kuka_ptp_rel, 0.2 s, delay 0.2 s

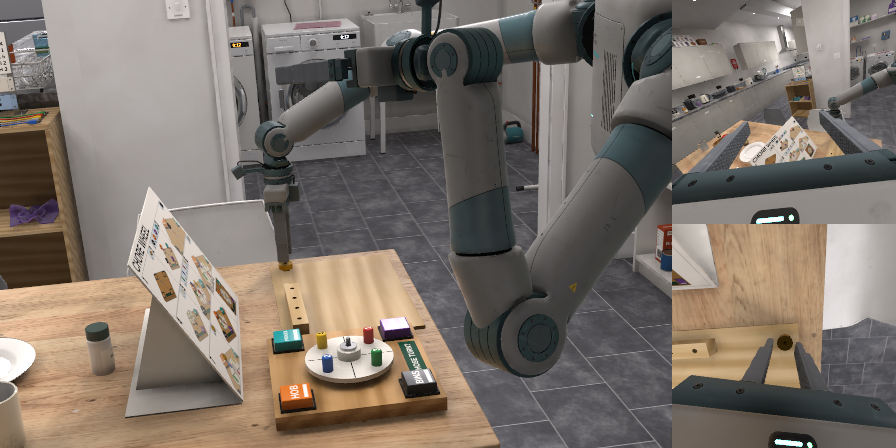R joints 81 35 -110 60 97 -65 -154, 726 -359 51, 0 1 -100, -2 -100 -1, 39. L joints 39 27 12 137 -108 87 -1, 572 205 539, 70 -70 -14, -71 -70 -11, 128. Torso joints 757. Base. Camera 484 1402 738, 7 -94 -33, -100 -5 -6

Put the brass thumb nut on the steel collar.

R: PTP_REL {A1 -0.48, A2 -0.21, A3 0.24, A4 -0.55, A5 -0.12, A6 0.17, A7 -0.27}
